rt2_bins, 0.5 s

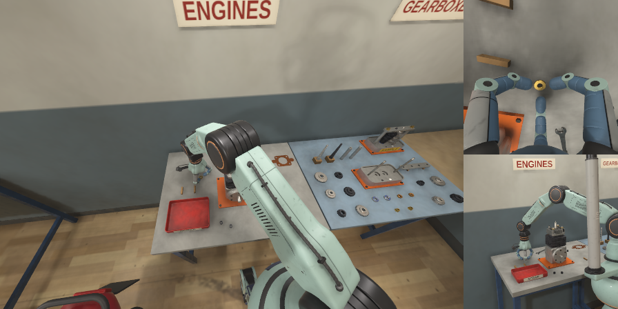R 525 307 9, 1 1 -100, 95 -31 0, 31, tips 0 -24 133, 21 12 133, -21 12 133. Base. Head -8 50. Camera 48 199 744, 64 -9 -77, -14 -99 0

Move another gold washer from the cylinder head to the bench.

0 126 123 200 128 128 144 201 128 128 128 128 128 128 128 128 128 128 128 128 128 128
